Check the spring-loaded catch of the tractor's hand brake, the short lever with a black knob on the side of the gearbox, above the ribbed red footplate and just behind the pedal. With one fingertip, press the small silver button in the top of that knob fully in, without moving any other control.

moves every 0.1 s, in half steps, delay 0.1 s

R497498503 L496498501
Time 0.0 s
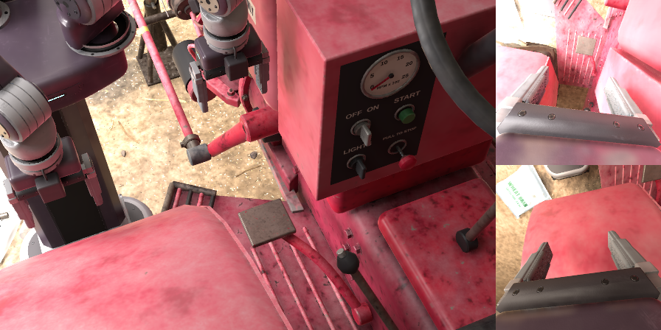C554 R419729394500600499593500535094e371636430 L483727448501600500593500536094e439626478

L498504489499502496500
L499512469495506491500
R497498500 L503524446491510484500
L509534427487512477500
L517542417486514472500
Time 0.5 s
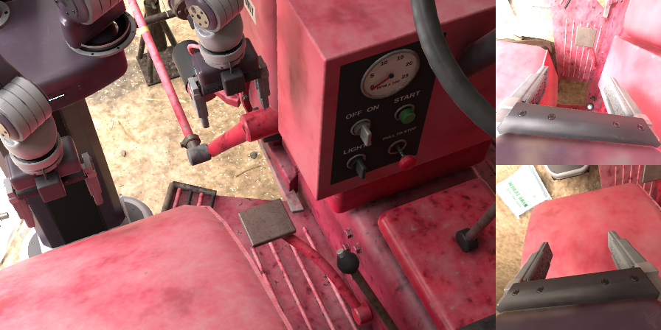C554 R419729394500600499594500535094e371636429 L484732438511599495595491531094e440628474

L521544416485516471500
L528544418483516472500
L534546421483516472500
L537548424483516472500
L539550427482516474500
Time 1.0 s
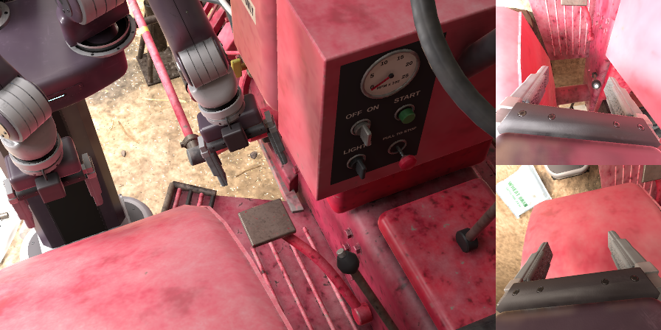C554 R419729394500600499594500535094e371636430 L493745417533592480594471520094e446638461

L543552431482516474500
L546554437483516472500
L545554446484514474500
L542550457487512477500
L534542469491508484500
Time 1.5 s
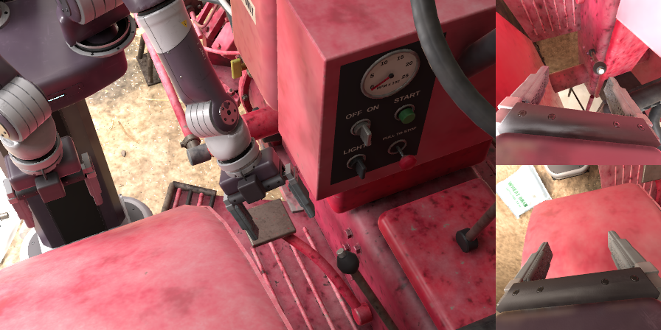C554 R419729394500600499594500535094e371636430 L505760401548580464588453513094e446665460

L524532479495504491500e510554493
L513520488e512526489
hold
L500498500
hold
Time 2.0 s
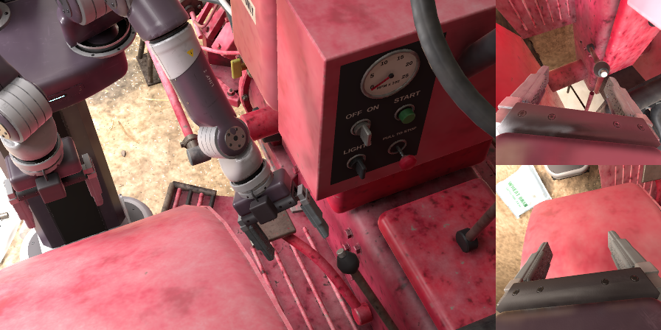C554 R419729394500600499593500535094e370636430 L509765398550578462586450513094e448672459

hold
L503504497
L512516489
L519524483
L524530481
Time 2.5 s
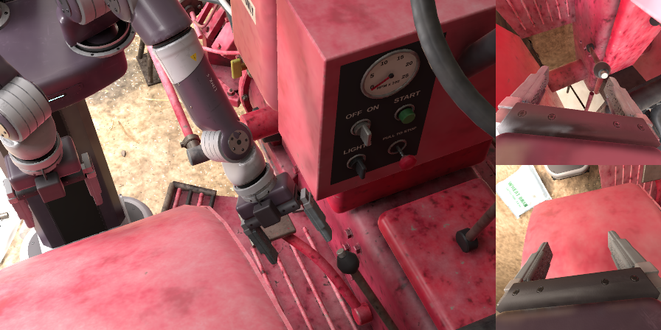C554 R419729394500600499594500535094e371636430 L512768395550578462586450513094e450676456

L521524484
L513516491
L506512495
L506510495
L505512493
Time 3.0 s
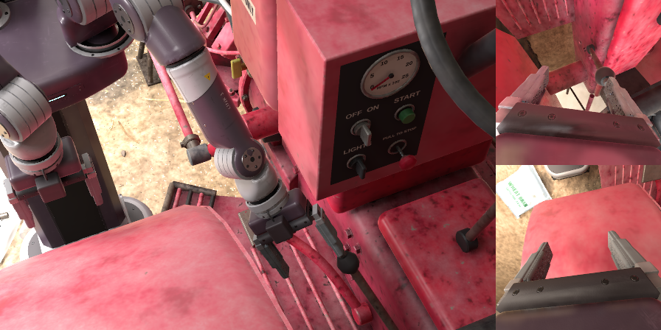C554 R418729394500600499594500535094e370636430 L516773393551577462586450513094e453681453

L505514493
L503512494
hold
hold
L491492505
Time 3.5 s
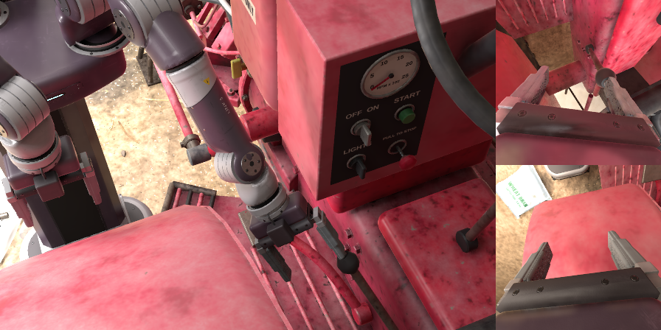C554 R418729394500600499594500535094e371636429 L516774392552576462585449514094e453683453

L478474514
L463452525
L453432534
L447422540
Re500498500 L448426538e467422532
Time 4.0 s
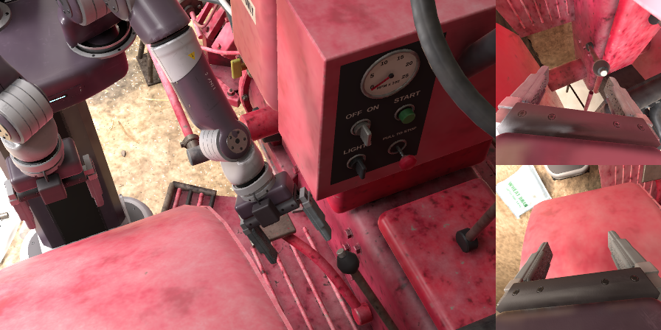C554 R419729394500600500594500535094e370636430 L508761398551577461586450513094e446670460

Re503500500 L460442530e478434523
Re500500497 L473460521e486450515
L485480511
L494492505
hold
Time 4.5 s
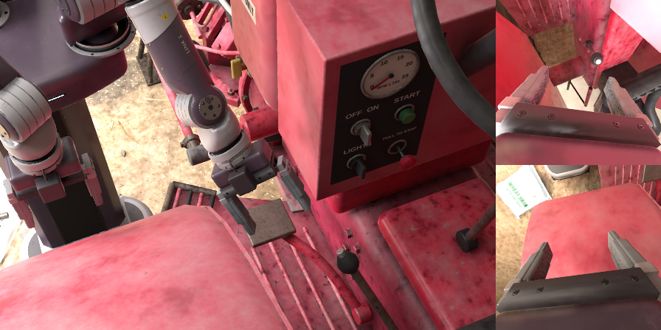C554 R419729394500600500594500535094e371636429 L502752403551577462586450513094e441659464

hold
hold
hold
L496496501
L494494503
hold
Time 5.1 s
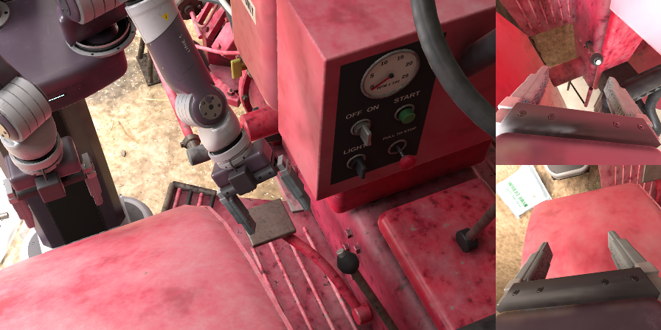C554 R419729394500600499594500535094e371636430 L502752403550577462586450513094e441659465

hold
hold
hold
hold
hold
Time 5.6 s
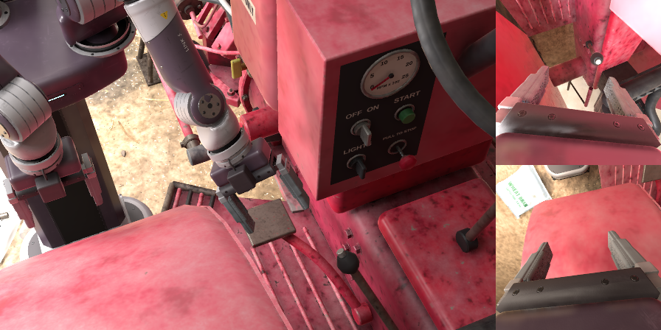C554 R419729394500600499594500535094e371636430 L501751403550577462586450513094e441659465

hold
hold
hold
hold
hold
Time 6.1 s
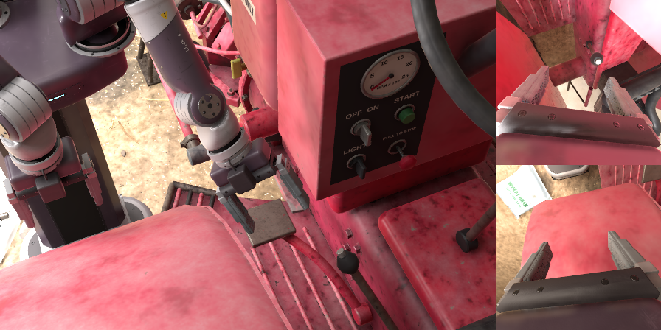C554 R419729394500600499594500535094e371636430 L501751403550577462586450513094e441659465

done
